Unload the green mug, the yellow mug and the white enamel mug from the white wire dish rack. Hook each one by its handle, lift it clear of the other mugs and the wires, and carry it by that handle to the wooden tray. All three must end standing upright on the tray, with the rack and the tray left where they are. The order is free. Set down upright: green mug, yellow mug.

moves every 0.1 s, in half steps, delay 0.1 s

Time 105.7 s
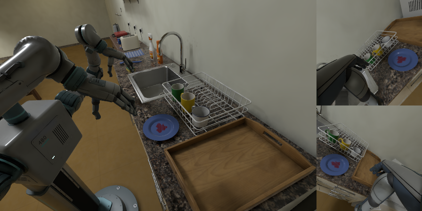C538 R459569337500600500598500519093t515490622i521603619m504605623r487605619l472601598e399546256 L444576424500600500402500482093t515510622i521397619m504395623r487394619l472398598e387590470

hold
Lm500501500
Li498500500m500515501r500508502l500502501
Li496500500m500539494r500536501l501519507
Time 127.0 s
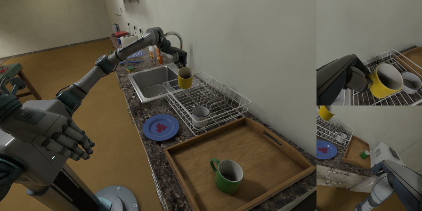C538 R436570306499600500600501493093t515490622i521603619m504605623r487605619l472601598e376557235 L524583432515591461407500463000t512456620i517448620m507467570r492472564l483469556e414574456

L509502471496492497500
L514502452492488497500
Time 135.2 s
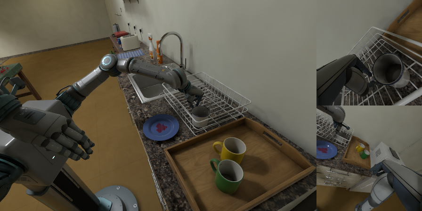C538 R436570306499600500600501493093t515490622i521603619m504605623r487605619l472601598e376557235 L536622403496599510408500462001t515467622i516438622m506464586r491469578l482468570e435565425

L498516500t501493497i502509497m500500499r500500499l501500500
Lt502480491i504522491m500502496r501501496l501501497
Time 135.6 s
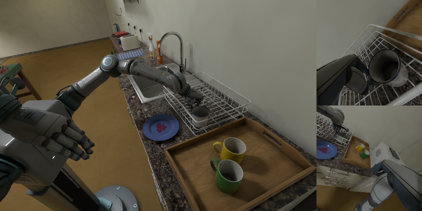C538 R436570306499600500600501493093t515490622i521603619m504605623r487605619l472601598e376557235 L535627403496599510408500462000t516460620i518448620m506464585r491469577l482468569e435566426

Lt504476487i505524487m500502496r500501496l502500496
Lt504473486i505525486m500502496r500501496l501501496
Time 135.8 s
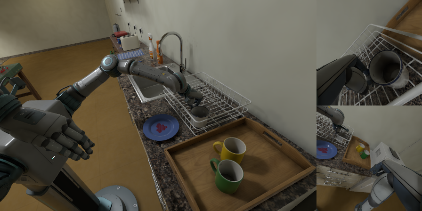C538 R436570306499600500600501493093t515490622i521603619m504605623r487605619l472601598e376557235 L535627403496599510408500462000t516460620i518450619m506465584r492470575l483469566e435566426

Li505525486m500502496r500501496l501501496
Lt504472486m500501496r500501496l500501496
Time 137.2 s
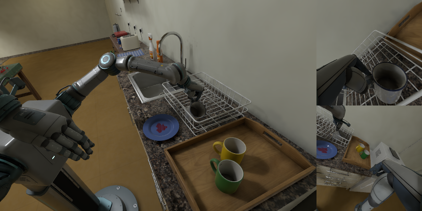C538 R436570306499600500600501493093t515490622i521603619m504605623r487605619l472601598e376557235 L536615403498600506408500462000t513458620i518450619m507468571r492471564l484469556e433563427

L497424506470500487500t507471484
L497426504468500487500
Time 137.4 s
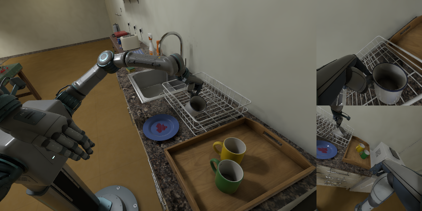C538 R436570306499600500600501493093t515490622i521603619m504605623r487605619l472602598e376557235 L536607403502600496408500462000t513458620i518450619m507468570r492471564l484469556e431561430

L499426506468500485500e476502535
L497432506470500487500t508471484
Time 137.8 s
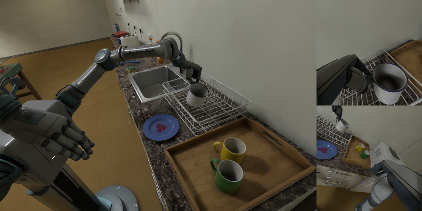C538 R436570306499600500600501493093t515490622i521603619m504605623r487605619l472601598e376557235 L535591403512595472408500462000t513457620i518450619m507468570r492471564l484469556e426561437

L500470502485500494500
L500484500
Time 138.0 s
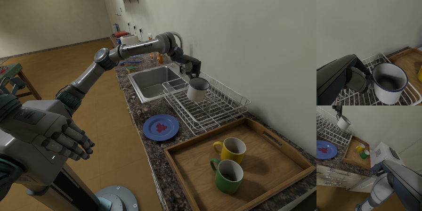C538 R436570306499600500600501493093t515490622i521603619m504605623r487605619l472602598e376557235 L535585403515592464408500462000t513457620i518450619m507468570r492471564l484469556e424561439

hold
hold
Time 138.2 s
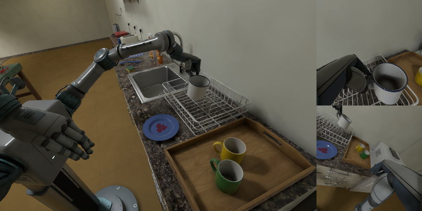C538 R436569306499600500600501493093t515490622i521603619m504605623r487605619l472601598e376557235 L535583403516591461408500462000t513457620i518450619m507468570r492471564l484469556e424561439

L496502487498500498500t509471483
L492504470
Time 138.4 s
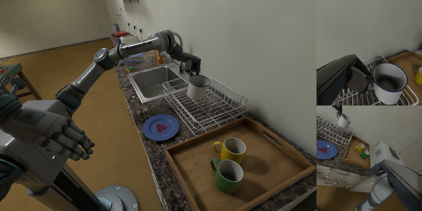C538 R436570306499600500600501493093t515490622i521603619m504605623r487605619l472601598e376557235 L535583403516591461408500462000t513457620i518450619m507468570r492471564l484469556e424561439

L489506456499502496500
L487508439499504496500e498496500
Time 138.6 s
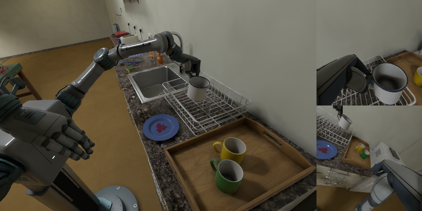C538 R436570307499600500600501493093t515490622i521603619m504605623r487605619l472601598e376557235 L535583400517590461408500462000t513457620i518450619m507468570r492471564l484469556e423560439

L484512423497504493500e501496496
L480514410497504493500i505527485e500490490
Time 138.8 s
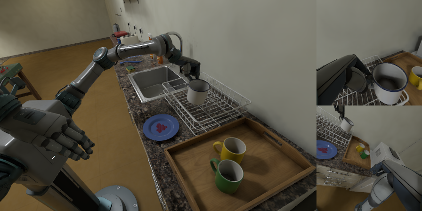C538 R436569306499600500600501493093t515490622i521603619m504605623r487605619l472601598e376557235 L533584394518590460407502463000t513457620i518450619m507468570r492471564l484469556e423560439

L477514403497504493500e500486484
L475514399495506493500t509470483e505484479
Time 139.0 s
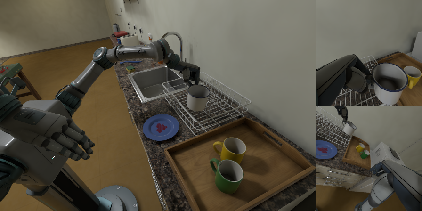C538 R436570306499600500600501493093t515490622i521603619m504605623r487605619l472601598e376557235 L531586384520589459407504464000t513457620i518449620m507468570r492471564l484469556e423559438

L477518401495506493500i506528484e506484477
L478520406497504491500e509484471
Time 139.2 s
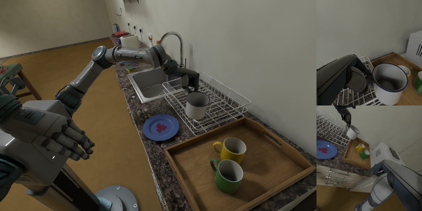C538 R436570306499600500600501493093t515490622i521603619m504605623r487605619l472601598e376557235 L528588373521588457406506466000t513457620i518450620m507468570r492471564l484469556e423557436

L479526412497504493500t510469482e511486469
L479534416497504493500i506527484e513490468
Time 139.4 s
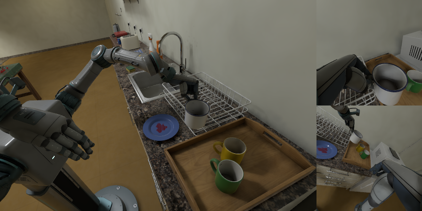C538 R436569306499600500600501493093t515490622i521603619m504605623r487605619l472601598e376557235 L526590365522587456406508467000t513457620i518450619m507468570r492471564l484469556e424555433

L483542427497504493500
L486552437497504495500
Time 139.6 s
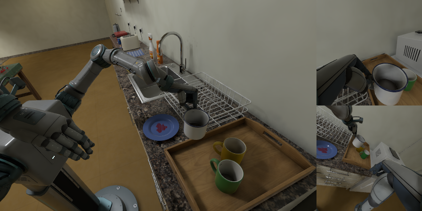C538 R436570306499600500600501493093t515490622i521603619m504605623r487605619l472601598e376557235 L523594353524586455406510469000t513457620i518449620m507468570r492471564l484469556e426554429

L488562449
L491568464498502498500
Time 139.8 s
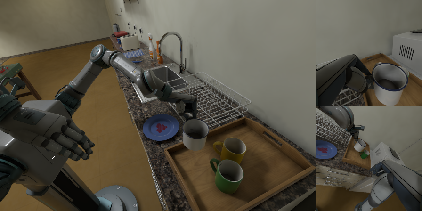C538 R436570306499600500600501493093t515490622i521603619m504605623r487605619l472601598e376557235 L521600346525585454405512470000t513457620i518449620m507468570r492471564l484469556e427553425

L495568479e520518489
L498570490e521524495
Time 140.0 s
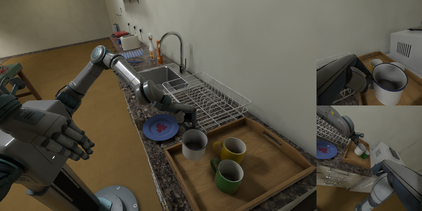C538 R436570306499600500600501493093t515490622i521603619m504605623r487605619l472601598e376557235 L520607342526585453405512470000t513457620i518449620m507468570r492471564l484469556e429554423

L499568494e519524493
L497566493
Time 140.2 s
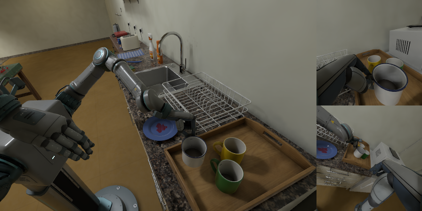C538 R436570306499600500600501493093t515490622i521603619m504605623r487605619l472601598e376557235 L520615341526584453405513470000t513457620i518449620m507468570r492471564l484469556e431557422

L498556498i506527485
L500544502
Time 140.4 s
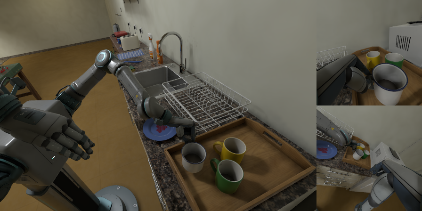C538 R436570306499600500600501493093t515490622i521603619m504605623r487605619l472601598e376557235 L520622340526584453405512470000t513457620i518449620m507468570r492471564l484469556e433559421

L499534506t511469482
L498526512i506528484
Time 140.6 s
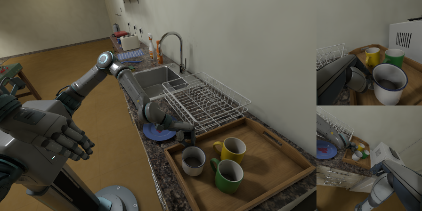C538 R436570306499600500600501493093t515490622i521603619m504605623r487605619l472601598e376557235 L520628340526584453405513470000t513456620i517448620m507468570r492471564l484469556e435561420

L500522512i506529484
L500520510t510470482
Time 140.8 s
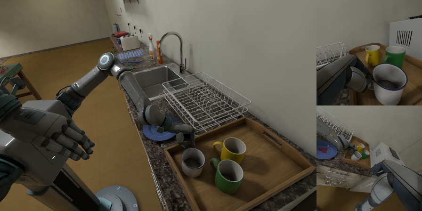C538 R436570306499600500600501493093t515490622i521603619m504605623r487605619l472601598e376557235 L520631341526584453405513470000t514456620i517448620m507467570r492471564l484469556e435562421

hold
L500508502i506528484
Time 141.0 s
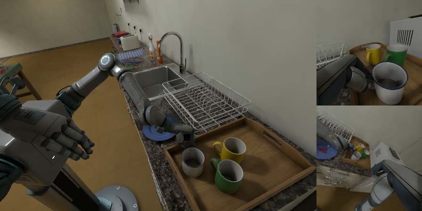C538 R436569306499600500600501493093t515490622i521603619m504605623r487605619l472601598e376557235 L520632342526584453405513470000t514457620i518449620m507467570r492471564l484469556e435563422

hold
Lt510469481
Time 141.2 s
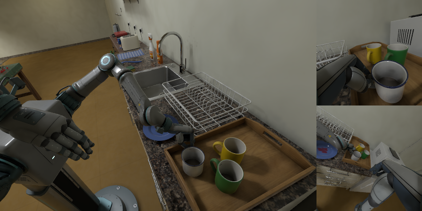C538 R436570306499600500600501493093t515490622i521603619m504605623r487605619l472601598e376557235 L520633343526584453405512470000t514457620i518449620m507467570r492471564l484469556e436564422

Lt507476487i504521490
Lt502491496i501507497r500500499
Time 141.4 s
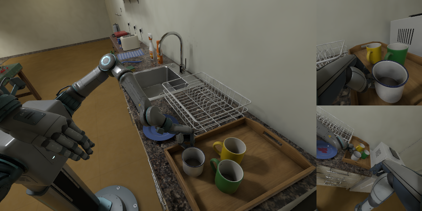C538 R436570306499600500600501493093t515490622i521603619m504605623r487605619l472601598e376557235 L520633343526584453405512470000t514457621i518449620m507467570r492471564l484469556e436564422

L501500504t500501500i500499500r500500501
L501500508t501503500i500497501r499500500
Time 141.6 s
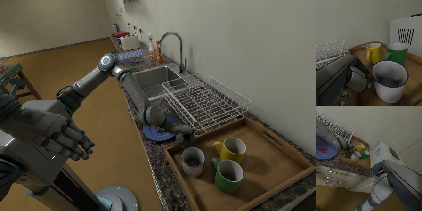C538 R436570306499600500600501493093t515490622i521603619m504605623r487605619l472601598e376557235 L520633343526584453405512470000t514457621i518449620m507467570r492471564l484469556e436564422

L500500510t501505500i500496501r500500499
Lt501516501i498485503m500499508r499499506l499500506
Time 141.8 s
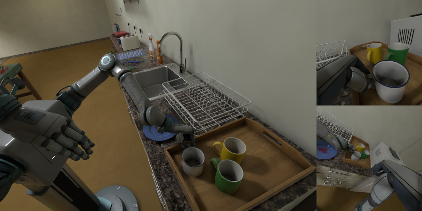C538 R436570306499600500600501493093t515490622i521603619m504605623r487605619l472601598e376557235 L520633344526584453405512470000t513459621i517447620m507468570r492471565l484469556e435564423

Lt501514501i498484502m500498509r500499507l500501507
L500500500m500498509r499499505l500500506
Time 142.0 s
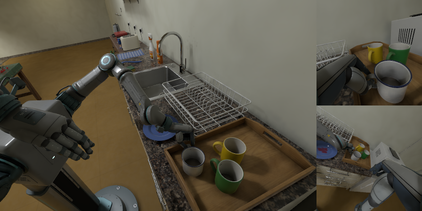C538 R436570306499600500600501493093t515490622i521603619m504605623r487605619l472601598e376557235 L520633344526584453405513470000t514464621i517442621m507468571r492471566l483469557e435564423

Lm499497508r500499503l499499508
Lt500502500m499498507r500499503
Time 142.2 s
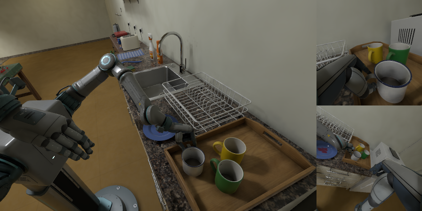C538 R436570306499600500600501493093t515490622i521603619m504605623r487605619l472601598e376557235 L520633344526584453405513470008t515472622i516433623m507466577r492470571l483469561e435564423

L500498500m500498506r500499503
L500490502t500503500i500498500m500499504r499499503
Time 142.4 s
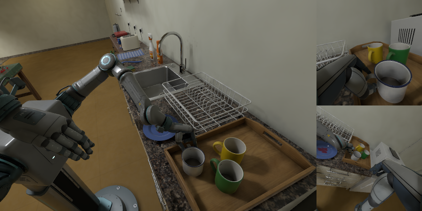C538 R436570306499600500600501493093t515490622i521603619m504605623r487605619l472601598e376557235 L520633344526584453405512470012t515474622i515430623m506464583r492470573l482469566e435564423

L499478504r499499503l500499502
L501462508
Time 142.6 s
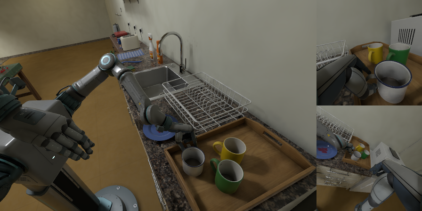C538 R436570306499600500600501493093t515490622i521603619m504605623r487605619l472601598e376557235 L520633344526584453405513470013t515475622i515430623m506464586r492469575l482468568e435563423

L500448510r500500502
L498434514l501500501e477476515
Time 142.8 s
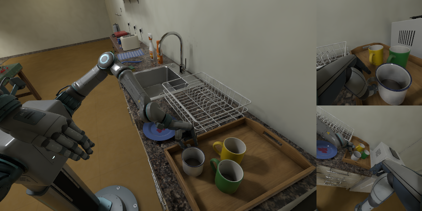C538 R436570306499600500600501493093t515490622i521603619m504605623r487605619l472601598e376557235 L520630345526584453405512470015t515476622i515428623m506464587r491469577l481468569e433561424

L494420515e473474520
L481414515e466470521
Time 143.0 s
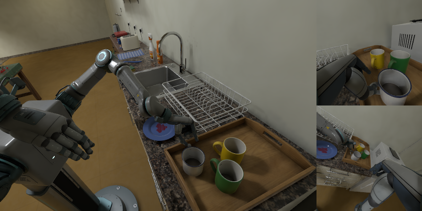C538 R436570306499600500600501493093t515490622i521603619m504605623r487605619l472601598e376557235 L520622347526584453405513470016t515477622i515428623m506464587r491468578l482467569e431559426

L470414513l500500501e462468524
L456420509e460472524
